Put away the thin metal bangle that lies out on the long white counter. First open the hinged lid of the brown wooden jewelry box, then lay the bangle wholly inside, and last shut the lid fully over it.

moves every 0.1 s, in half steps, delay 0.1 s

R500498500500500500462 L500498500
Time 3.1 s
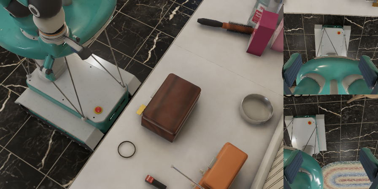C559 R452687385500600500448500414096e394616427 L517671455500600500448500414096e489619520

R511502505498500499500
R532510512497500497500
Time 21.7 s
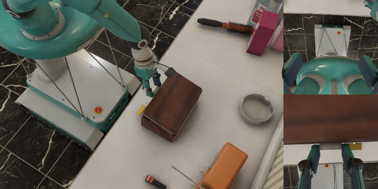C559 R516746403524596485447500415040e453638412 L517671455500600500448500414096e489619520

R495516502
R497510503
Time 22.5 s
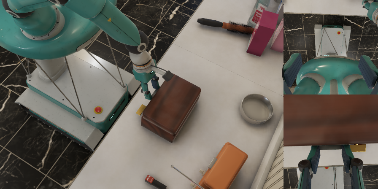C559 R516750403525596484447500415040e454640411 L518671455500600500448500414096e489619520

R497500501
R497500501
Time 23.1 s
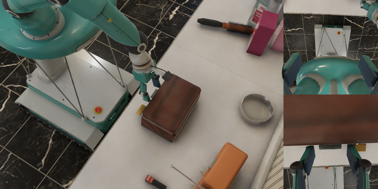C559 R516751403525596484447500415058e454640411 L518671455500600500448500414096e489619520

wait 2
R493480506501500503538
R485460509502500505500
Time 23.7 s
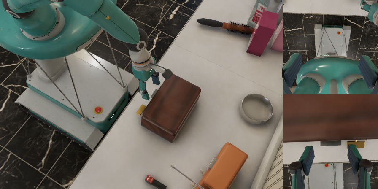C559 R514745405522596486447500415071e450635413 L518671455500600500448500414096e489619520

R481410514506500511500
R485412511508500512500
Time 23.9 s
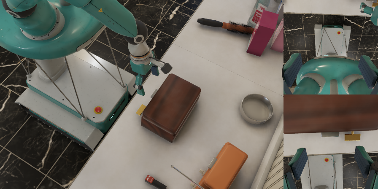C559 R511736406519597488447500415095e445630416 L518671455500600500448500414096e489619520

R488422508507500509500
R492436503505500509500
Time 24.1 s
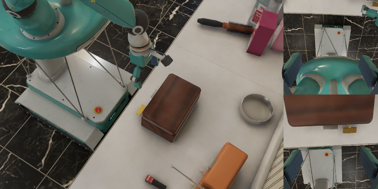C559 R510727407515598491447500415096e441627417 L518671455500600500448500414096e489619520

R495454502
R497470501
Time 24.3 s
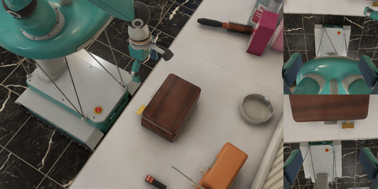C559 R509720408513599492447500415096e440626418 L517671455500600500448500414096e489619520

hold
R500494500
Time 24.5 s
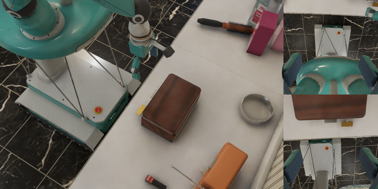C559 R509718408512599492447500415096e439626418 L518671455500600500448500414096e489619520

hold
hold
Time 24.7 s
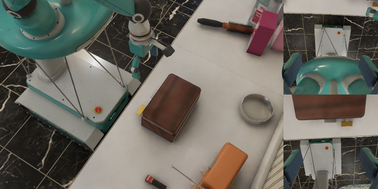C559 R509718408512599492447500415096e439626418 L517671455500600500448500414096e489619520

hold
hold
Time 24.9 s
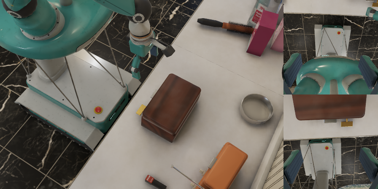C559 R509718408512599492447500415096e439626418 L518671455500600500448500414096e489619520

hold
hold
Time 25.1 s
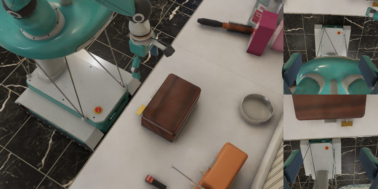C559 R509718408512599492447500415096e439626418 L518671455500600500448500414096e489619520

hold
hold
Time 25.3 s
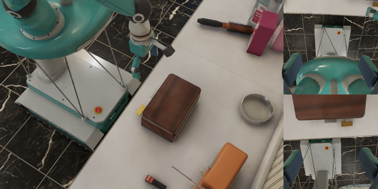C559 R509718408512599492447500415096e439626418 L518671455500600500448500414096e489619520

done
